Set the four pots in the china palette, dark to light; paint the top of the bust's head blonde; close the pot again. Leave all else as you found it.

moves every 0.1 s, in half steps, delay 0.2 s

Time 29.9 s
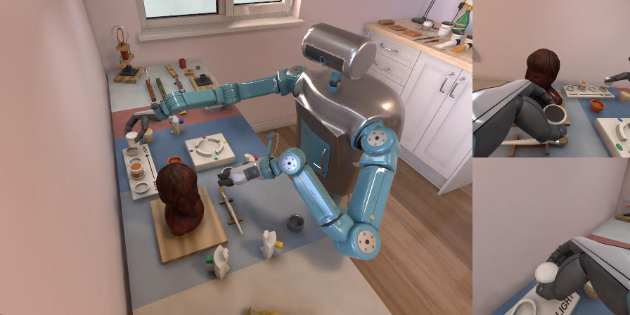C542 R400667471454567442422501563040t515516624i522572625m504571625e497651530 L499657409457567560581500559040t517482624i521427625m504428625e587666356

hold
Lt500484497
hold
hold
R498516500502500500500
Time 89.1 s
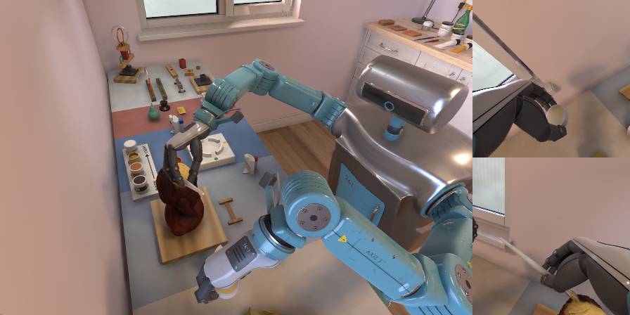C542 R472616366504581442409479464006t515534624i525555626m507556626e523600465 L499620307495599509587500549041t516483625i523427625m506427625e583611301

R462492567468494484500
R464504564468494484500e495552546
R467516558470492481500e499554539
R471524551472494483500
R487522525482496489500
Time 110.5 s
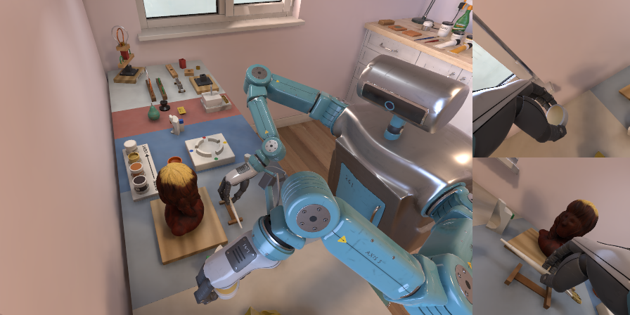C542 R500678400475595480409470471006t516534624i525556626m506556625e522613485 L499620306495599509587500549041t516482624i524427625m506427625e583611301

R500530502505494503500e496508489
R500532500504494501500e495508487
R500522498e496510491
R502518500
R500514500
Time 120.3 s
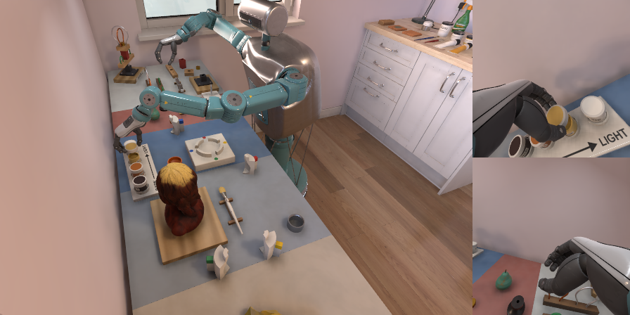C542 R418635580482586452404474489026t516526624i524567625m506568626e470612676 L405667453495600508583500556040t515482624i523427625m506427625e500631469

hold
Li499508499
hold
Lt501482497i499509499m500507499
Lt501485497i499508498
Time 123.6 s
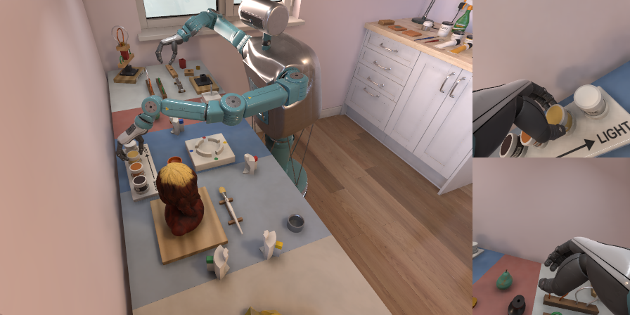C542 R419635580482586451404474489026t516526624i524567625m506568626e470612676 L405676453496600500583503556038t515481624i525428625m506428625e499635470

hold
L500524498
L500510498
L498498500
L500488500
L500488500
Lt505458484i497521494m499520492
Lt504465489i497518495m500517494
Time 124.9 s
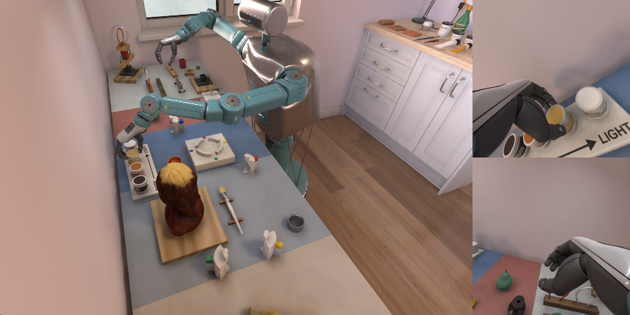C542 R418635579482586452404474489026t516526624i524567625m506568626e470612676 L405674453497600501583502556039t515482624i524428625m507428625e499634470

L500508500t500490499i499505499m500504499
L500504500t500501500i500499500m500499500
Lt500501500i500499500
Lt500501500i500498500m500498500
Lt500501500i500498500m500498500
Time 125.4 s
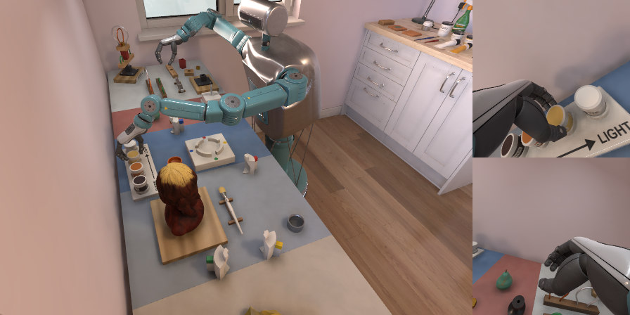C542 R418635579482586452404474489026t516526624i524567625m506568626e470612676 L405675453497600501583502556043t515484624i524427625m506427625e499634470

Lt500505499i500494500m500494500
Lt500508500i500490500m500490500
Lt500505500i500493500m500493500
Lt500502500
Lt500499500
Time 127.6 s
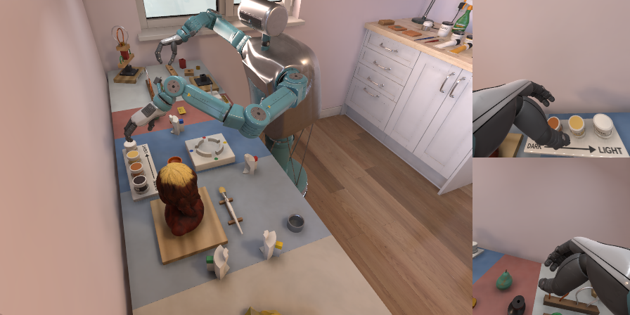C542 R418635579482586452404474489026t516526624i524567625m506568626e470612676 L419647450466592520563506577070t515496624i524411625m506411625e519632449

hold
hold
hold
hold
hold
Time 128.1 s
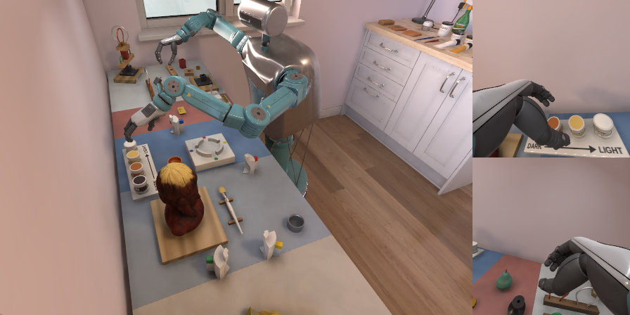C542 R418635579482586452404474489026t516526624i524567625m506568626e470612676 L419647450466592520563506577070t515496624i524411625m506411625e518632449

hold
hold
hold
hold
hold
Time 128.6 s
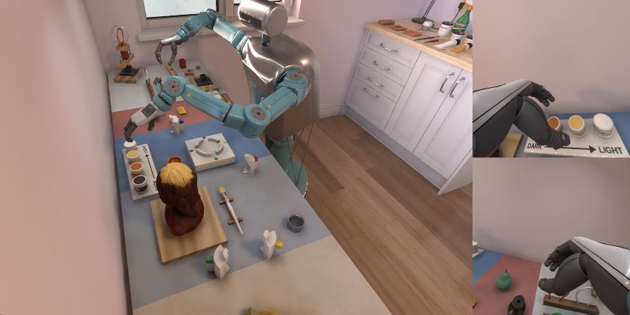C542 R418635579482586452404474489026t516526624i524567625m506568626e470612676 L419647450466592520563506577070t515496624i524411625m506411625e518632449

done
